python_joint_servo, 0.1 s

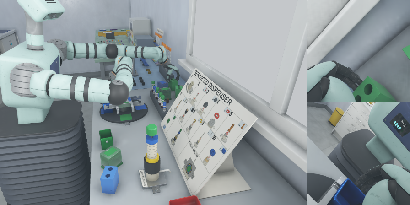R joints 86 30 -67 101 -103 121 47, 334 -13 68, -1 -1 -100, -100 -4 1, 46, tips 12 9 104, 18 67 106, 3 68 105. L joints 85 38 -60 51 74 -76 69, 740 212 62, 0 0 -100, -98 -21 0, 38, tips 13 -13 105, 17 -64 106, 3 -63 106. Torso joints 201. Base. Camera 384 -1005 544, 17 88 -45, 98 -19 -1
right.servo_j([1.498, 0.528, -1.165, 1.766, -1.804, 2.112, 0.825])
right.gripper.move(0.046)
right.move_thumb(0.012, 0.009, 0.104)
right.move_index(0.018, 0.067, 0.106)
right.move_middle(0.003, 0.068, 0.105)
left.servo_j([1.488, 0.662, -1.051, 0.893, 1.289, -1.329, 1.197])
left.gripper.move(0.038)
left.move_thumb(0.013, -0.013, 0.105)
left.move_index(0.017, -0.064, 0.106)
left.move_middle(0.003, -0.063, 0.106)
torso.move(0.201)
base.move(0.000, 0.000, 0.000)

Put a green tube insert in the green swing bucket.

right.servo_j([1.506, 0.560, -1.133, 1.792, -1.782, 2.126, 0.853])
right.gripper.move(0.056)
right.move_thumb(0.012, 0.001, 0.104)
right.move_index(0.018, 0.075, 0.106)
right.move_middle(0.003, 0.076, 0.105)
left.servo_j([1.488, 0.662, -1.051, 0.894, 1.290, -1.330, 1.198])
left.gripper.move(0.021)
left.move_thumb(0.013, -0.019, 0.105)
left.move_index(0.017, -0.058, 0.106)
left.move_middle(0.003, -0.057, 0.106)
